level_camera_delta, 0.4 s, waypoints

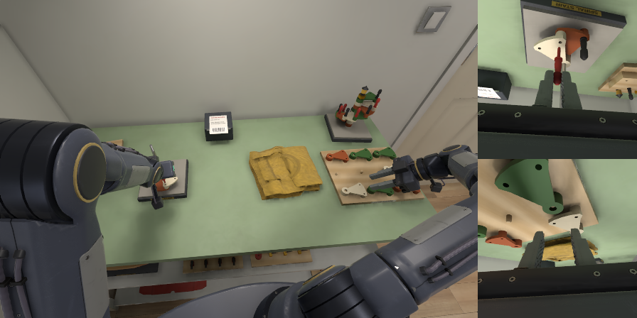R 465 657 461, -63 75 21, -32 0 -95, 36. L -254 602 456, -13 81 57, -98 0 -22, 10. Base. Head -15 49. Camera 728, 0 76 65, 100 0 0

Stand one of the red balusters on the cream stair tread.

R511502499500499499500 L500500500500500500490 B500500500
